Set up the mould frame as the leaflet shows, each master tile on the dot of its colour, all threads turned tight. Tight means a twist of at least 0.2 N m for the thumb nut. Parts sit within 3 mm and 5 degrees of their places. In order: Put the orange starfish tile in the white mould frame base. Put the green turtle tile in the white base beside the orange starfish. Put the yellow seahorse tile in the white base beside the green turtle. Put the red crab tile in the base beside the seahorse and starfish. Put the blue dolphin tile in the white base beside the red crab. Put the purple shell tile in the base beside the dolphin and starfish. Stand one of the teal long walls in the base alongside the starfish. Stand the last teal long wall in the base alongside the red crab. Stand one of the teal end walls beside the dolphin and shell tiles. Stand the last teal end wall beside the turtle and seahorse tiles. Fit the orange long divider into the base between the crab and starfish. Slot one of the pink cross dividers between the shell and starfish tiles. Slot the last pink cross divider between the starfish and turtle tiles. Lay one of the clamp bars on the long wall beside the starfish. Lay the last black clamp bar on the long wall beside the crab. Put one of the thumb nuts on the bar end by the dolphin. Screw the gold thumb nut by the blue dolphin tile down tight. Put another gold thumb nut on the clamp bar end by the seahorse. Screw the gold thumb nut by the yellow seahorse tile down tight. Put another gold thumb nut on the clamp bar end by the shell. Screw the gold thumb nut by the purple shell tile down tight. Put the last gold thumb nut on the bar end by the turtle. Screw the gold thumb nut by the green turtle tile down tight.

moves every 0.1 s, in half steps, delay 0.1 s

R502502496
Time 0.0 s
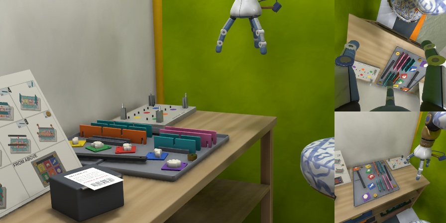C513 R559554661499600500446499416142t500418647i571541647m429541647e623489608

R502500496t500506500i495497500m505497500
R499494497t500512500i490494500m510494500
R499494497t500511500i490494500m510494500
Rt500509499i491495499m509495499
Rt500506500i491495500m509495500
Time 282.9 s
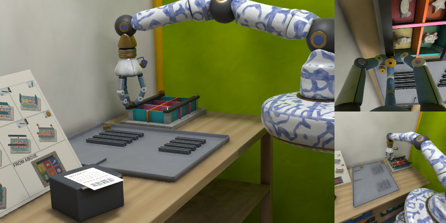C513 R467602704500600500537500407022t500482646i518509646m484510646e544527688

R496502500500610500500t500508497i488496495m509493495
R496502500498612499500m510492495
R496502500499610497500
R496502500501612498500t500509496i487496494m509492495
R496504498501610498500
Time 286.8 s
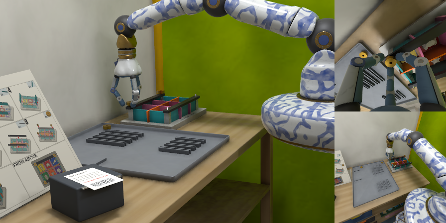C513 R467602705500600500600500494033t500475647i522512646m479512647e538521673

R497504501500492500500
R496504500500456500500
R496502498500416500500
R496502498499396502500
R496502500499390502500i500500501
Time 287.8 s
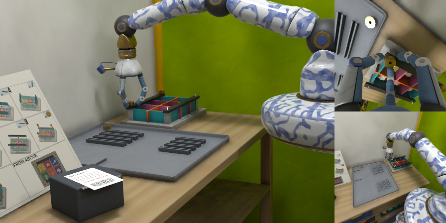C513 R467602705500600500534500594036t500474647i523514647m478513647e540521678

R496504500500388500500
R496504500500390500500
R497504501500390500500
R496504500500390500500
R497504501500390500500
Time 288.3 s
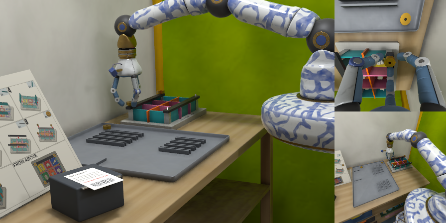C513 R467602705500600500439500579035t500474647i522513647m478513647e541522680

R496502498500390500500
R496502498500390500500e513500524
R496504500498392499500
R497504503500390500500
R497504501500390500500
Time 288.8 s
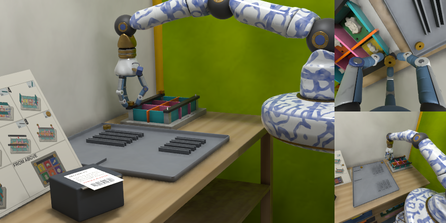C513 R467602705500600500400500493035t500474647i522513647m478513647e542524684

R496502498499388502500
R496504498500388500500
R496504500500390500500
R496504500500392500500
R496504500500390500500
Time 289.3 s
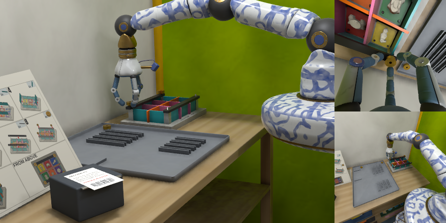C513 R467602704500600500452500412035t500474647i522513647m478513647e543525686

R496502498500390500500e513504519
R496502500500390500500
R497504501500392500500
R496504498500398500500
R496504498499434502500
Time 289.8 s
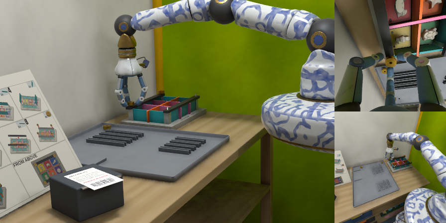C513 R467602704500600500546500411035t500474647i522513647m478513647e544527688

R496504500500474500500
R497502501500496500500
R496504500
Rt500503500i497499500m503498500
Rt500505500i495497500m505497500
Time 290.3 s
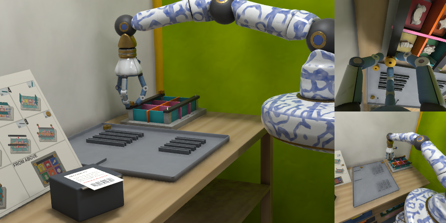C513 R467602704500600500570500429035t500474647i522513647m478513647e544528689

Rt500505500
Rt500505500i495497500m505497500
Rt500505500i495497500m505497500
Rt500505500i499500500m501500500
Rt500502499i496498498m504498498
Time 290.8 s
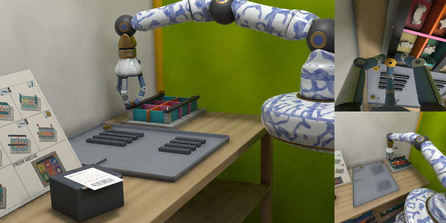C513 R467602704500600500570500429023t500481647i517510647m482510648e544528689

Rt500505497i492495495m509495495
Rt500508495i488493493m513492493
hold
R496502500500508500500
R496502500500544500500i489494495
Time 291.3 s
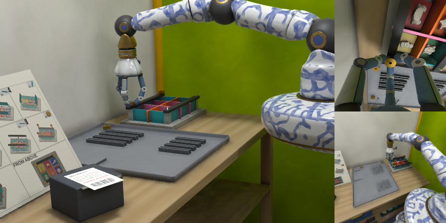C513 R467603704500600499570500428021t500482646i516509646m483510647e544528689

R496502500501584498500
R496502500501606498500
R496502500501610498500
R496502500500610500500e506488505
R496502500500612500500
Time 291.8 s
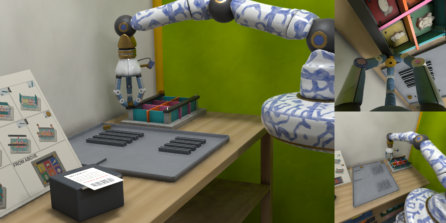C513 R467603704500600500498500400021t500482646i517509647m484510646e543526687

R496502500500610500500
R496502500501610498500t500508497i487495494m510492495
R496502500501610498500
R496502500501610498500
R496502500500610500500
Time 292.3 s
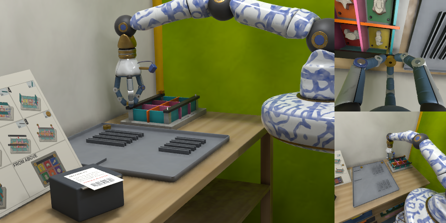C513 R467603704500600500416500446021t500481646i517509647m484509646e543524685

R496502500500610500500
R496502500500612500500
R496502500501612498500
R496502500501610498500e504490500
R496502500500610500500
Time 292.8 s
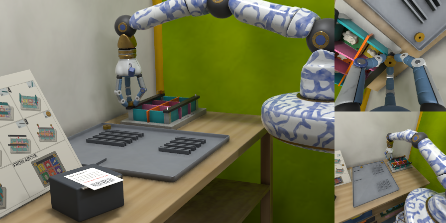C513 R467602705500600500409500541021t500481647i517508646m484509647e542522682

R496502500500610500500
R496502500500612500500
R496502500501610498500
R497502501501610498500i489496495m511494494
R496502500501610498500
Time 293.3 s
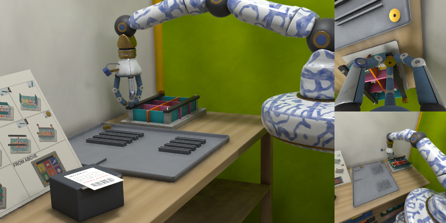C513 R467602705500600500485500599021t500481647i516509646m483508647e541521679

R496502498500610500500
R496502498500610500500
R496502500501610498500
R496502500501610498500
R498504499501610498500
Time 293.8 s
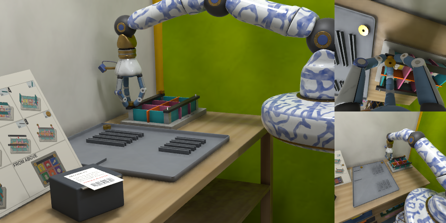C513 R467602705500600500574500567021t500482646i516509646m483509647e539521676

R498504499501612498500e503490497
R496502498501604498500
R496502500500566500500
R496502498500526500500
hold
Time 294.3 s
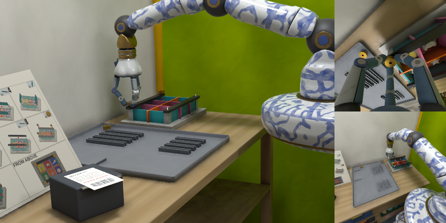C513 R467602705500600500600500495021t500482646i516509646m483509647e538520674

hold
Rt500506497i492496496m509495496
Rt500502499i497499499m503498499
Rt500499500i501500500m499500500
Rt500499500i501501500m499501500
Rt500498500i501501500m498501500
Rt500498500i501501500m498501500
Rt500495500i504503500m496503500
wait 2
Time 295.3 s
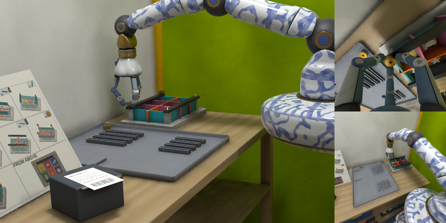C513 R467602705500600500600500494031t500476647i520512647m479512647e538520673

hold
R496504500500492500500t500499500
R496504500500456500500
R497504501500416500500
R497504501500396500500
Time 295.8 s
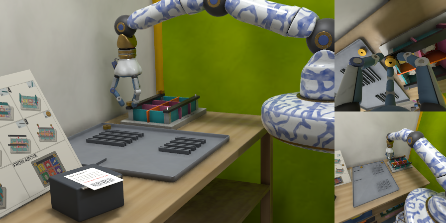C513 R467602705500600500599500515035t500474647i522513647m478513647e538520674

R496504500499390502500
R496504500499388502500
R496504500500390500500
R496502498500390500500
R496502500499390502500
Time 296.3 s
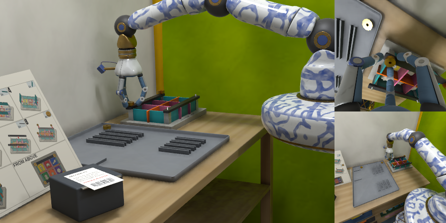C513 R467602705500600500542500591035t500474647i522513647m478513647e539521676

R497502501499390502500e514494526
R496504500500392500500
R496504500500390500500
R496504498500390500500
R498502499500390500500
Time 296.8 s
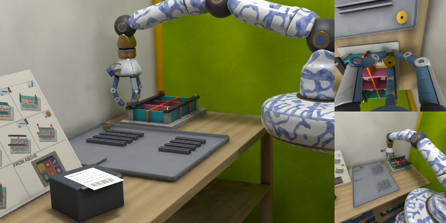C513 R467602705500600500447500585036t500474647i522513647m478513647e541522680

R496504500500390500500
R496504500499390502500
R496504500499390502500
R497502501500390500500
R496504500500392500500
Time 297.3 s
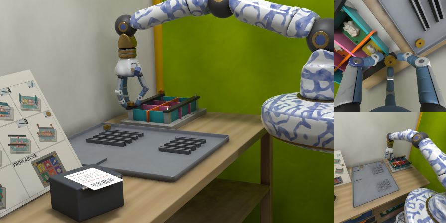C513 R467602705500600500400500502036t500474647i522513647m478513647e542522683

R496504500500390500500e512504521
R496502498500390500500
R496502500500390500500
R496504500500390500500
R497504501500392500500
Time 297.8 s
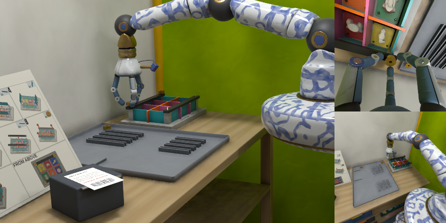C513 R467602705500600499443500418036t500474647i522513647m478513647e543525686

R498504499500392500500
R496504498500390500500
R496504500499390502500e512504521
R496504500499390502500
R497504501500398500500
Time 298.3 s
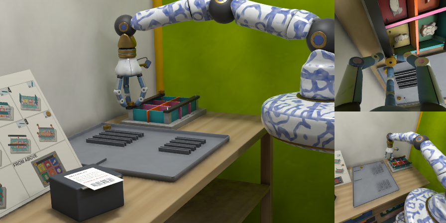C513 R467602705500600499537499407036t500474647i522513647m478513647e544527688

R496502498502434501500
R496504500500474500500
hold
R496504500500500500500
hold
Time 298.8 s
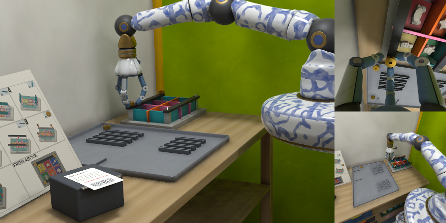C513 R467602704500600499570499429036t500474647i522513647m478513647e544528689

hold
Rt500503500i497498500m503498500
Rt500505500i495497500m505497500
Rt500505500
Rt500505500i495497500m505497500
Rt500505500i495497500m501499500
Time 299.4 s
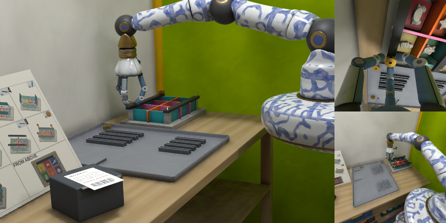C513 R467602704500600500570500429027t500478647i518511647m481511647e544528689

Rt500505500i499499500
Rt500502499i496498498m505497498
Rt500505497i492495495m510494495
R496504498500506500500t500506497i491494495m512494495
R496504500500544500500m510495495
R496502500501584498500i491496496
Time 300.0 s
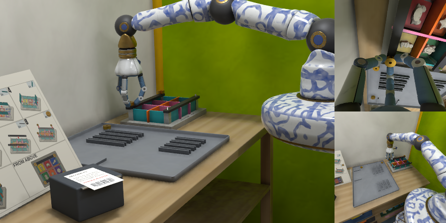C513 R467603704500600500569500428022t500481647i517509647m482510647e544528689

R496502500501606498500t500506497i490496495m510494495
R496502500501610498500t500507497i488496495m510492495
R496502500500610500500i486495494m510491495e506488505
R496502500500610500500t500508497
R496502500500612500500
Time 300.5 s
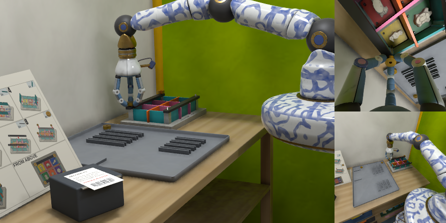C513 R467602704500600500489500401021t500482646i517509647m484511646e544526687

R496502500501612498500
R496502500501612498500
R496502500500610500500
R496502500500610500500
R496502500500610500500
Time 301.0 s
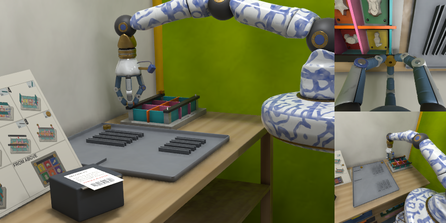C513 R467602704500600500411500455021t500482647i517509647m484510647e543524684

R496502500500610500500t500508496i486496494
R496502500500610500500e504490502
R496502500499612497500
R496502500499610497500
R496504500501610498500
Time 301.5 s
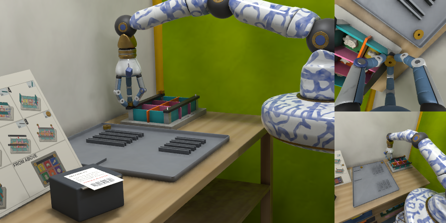C513 R467602705500600500413500550021t500481646i517509647m484510647e542523682

R497502501500612500500
R497502501500612500500
R496502500501610498500
R496502500501610498500
R496504500501610498500t500509496i487497495m510492495
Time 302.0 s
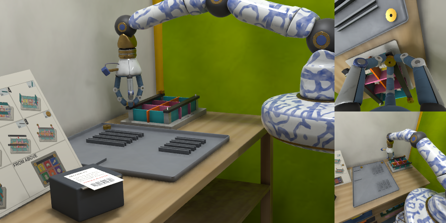C513 R467602705500600499495501600021t500481646i516509646m484509647e540521679

R497504501501610498500
R496504498501610498500
R498502499501610498500e503486497
R496502498501610498500
R496504500501610498500
